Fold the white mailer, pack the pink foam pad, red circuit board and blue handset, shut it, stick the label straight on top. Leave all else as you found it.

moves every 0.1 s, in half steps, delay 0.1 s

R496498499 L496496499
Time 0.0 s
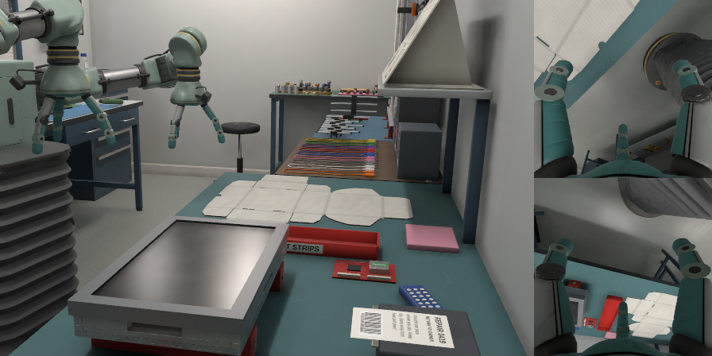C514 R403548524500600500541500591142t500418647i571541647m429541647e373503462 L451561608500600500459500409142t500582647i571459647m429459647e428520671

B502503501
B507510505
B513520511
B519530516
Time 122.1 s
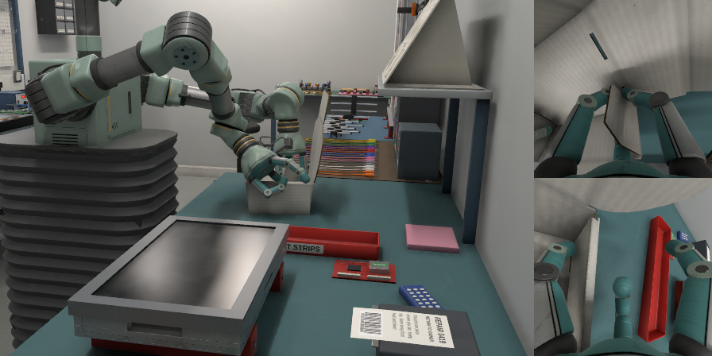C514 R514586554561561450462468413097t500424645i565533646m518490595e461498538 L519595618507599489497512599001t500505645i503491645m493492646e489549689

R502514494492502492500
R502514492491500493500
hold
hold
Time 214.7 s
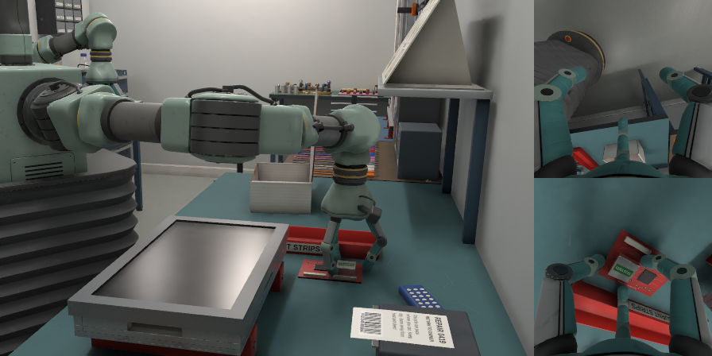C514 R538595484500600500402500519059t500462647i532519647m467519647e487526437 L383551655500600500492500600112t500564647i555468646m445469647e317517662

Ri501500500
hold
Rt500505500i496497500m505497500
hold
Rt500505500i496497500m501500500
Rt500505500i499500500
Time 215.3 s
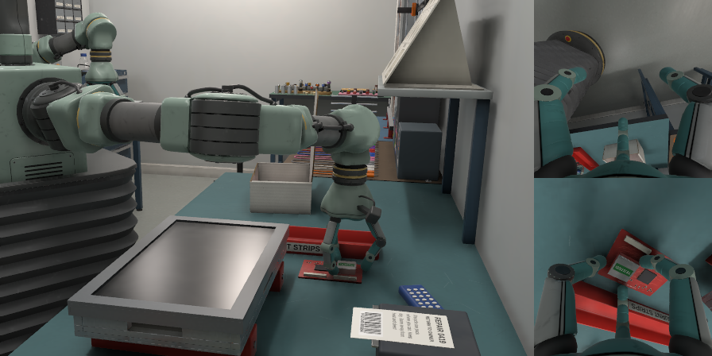C514 R538595484500600500402500519055t500465647i530518647m468518647e486527436 L383551655500600500492500600112t500564647i555468646m445469647e317517662

Rt500505500
Rt500505500
Rt500505500
Rt500505500
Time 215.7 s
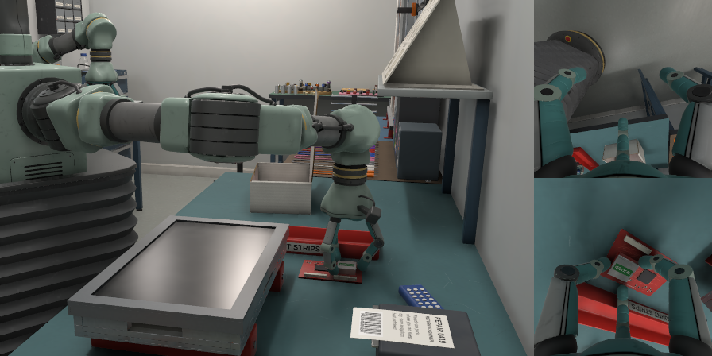C514 R538595484500600500402500519050t500471647i529517647m468518647e486527436 L383551655500600500492500600112t500564647i555468646m445469647e317517662

Rt500501500i499499500m502499500
Rt500504498i493495498m507496498
Rt500508497i488492496m513493496
Rt500510496i485491495m516491495
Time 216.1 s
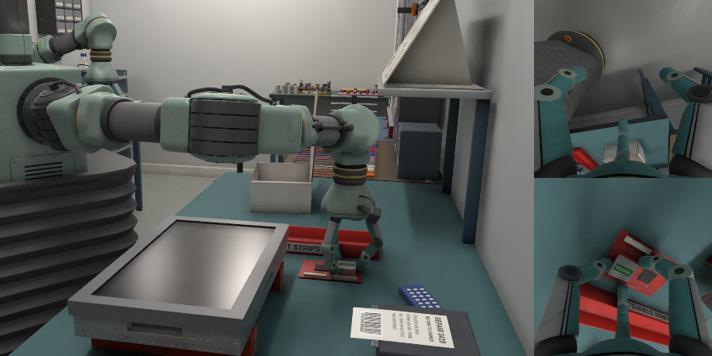C514 R538595484500600500402500519047t500475646i529517647m469517647e486527436 L383551655500600500492500600112t500564647i555468646m445469647e317517662

R498498499i485492495m516492495
Rm516493495
Ri485493495m516494495
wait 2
R498478499
R498452499
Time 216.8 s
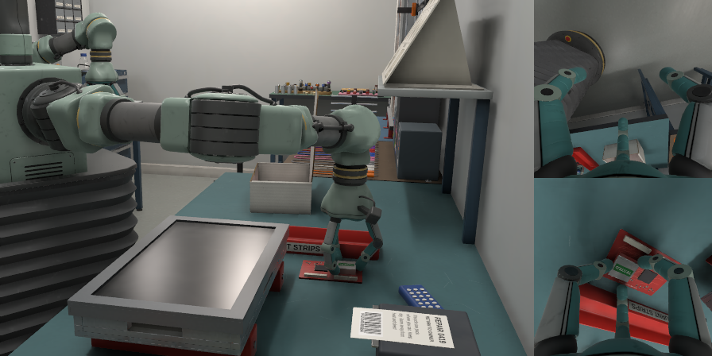C514 R538595484500600500402500519045t500475646i529516646m469516647e486527436 L383551655500600500492500600112t500564647i555468646m445469647e317517662

R498412499t500508497i489493496m511494496
R498382499t500503500i493497498m507497498
R498366499t500500501i495499499m505498499
R498372501t500501500i493498498m507498498
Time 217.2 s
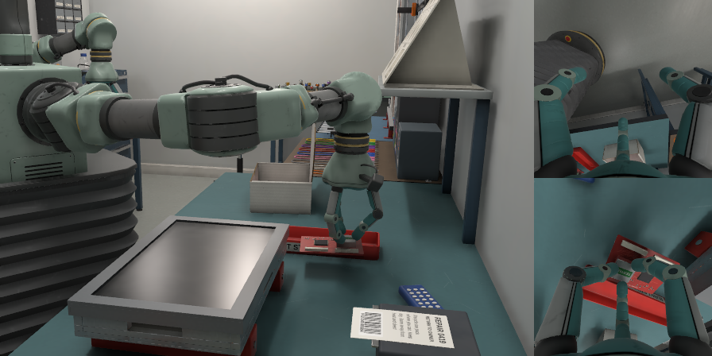C514 R538578484500600500402500519027t500484643i521510644m477511645e486524436 L383551655500600500492500600112t500564647i555468646m445469647e317517662

R498416499t500502499i492498497m508497497
R498460501t500503499i491497497m509497497
hold
hold
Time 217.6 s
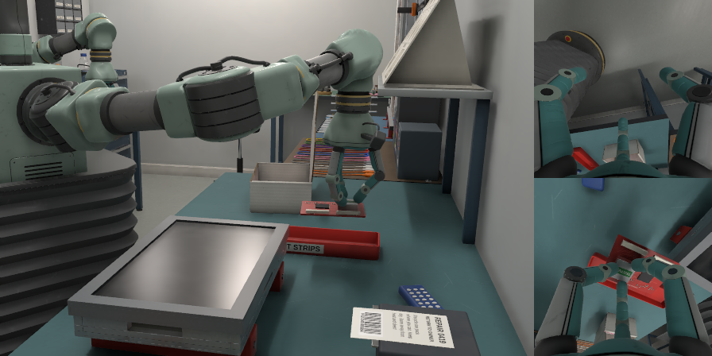C514 R538564484500600500402500519027t500484644i521510645m477511645e486519438 L383551655500600500492500600112t500564647i555468646m445469647e317517662

hold
hold
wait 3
R468498541500520500500
R435498584500538500500e513488520
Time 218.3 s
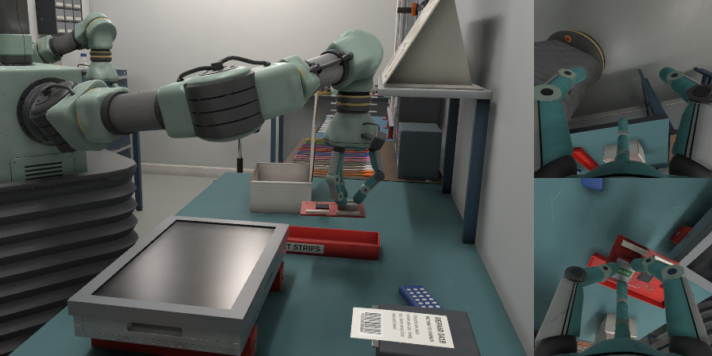C514 R538564484500600500402500519026t500484644i521510645m477511645e486518438 L383551655500600500492500600112t500564647i555468646m445469647e317517662

R415496611500548500500
R412494615500550500500
R412496615502550501500
R412498615502550501500
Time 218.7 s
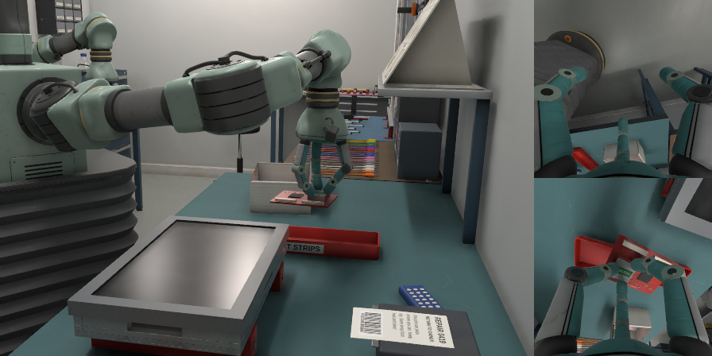C514 R524564502500600499411501545026t500485644i521509645m477511645e489516442 L383551655500600500492500600112t500564647i555468646m445469647e317517662

R411498612502550501500
R413498613502552501500e538482587
R421496619502554501500e539480600
R437496628501556502500
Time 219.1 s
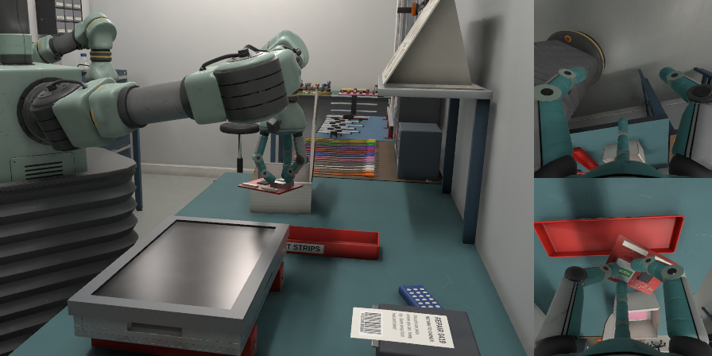C514 R508564524501600500430501572026t500485644i521509645m477511645e496514455 L383551655500600500492500600112t500564647i555468646m445469647e317517662

R471496635501556502500
R503498640502554501500
R528498639500552500500
R539498637500550500500
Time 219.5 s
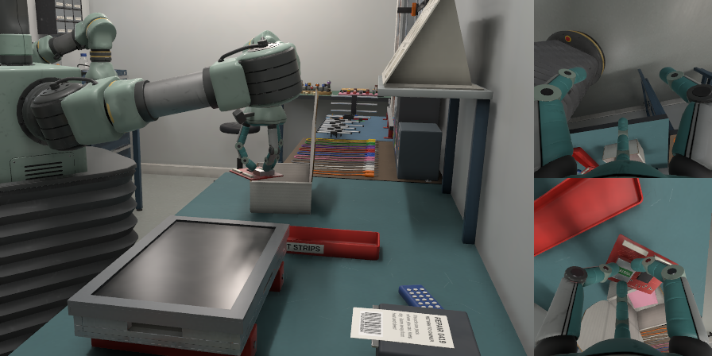C514 R500564549500600499460500592026t500485644i521509645m477511645e502511479 L383551655500600500492500600112t500564647i555468646m445469647e317517662

R542496634502550499500
R540492634502552499500
R540494634502552499500
R538498631501550498500
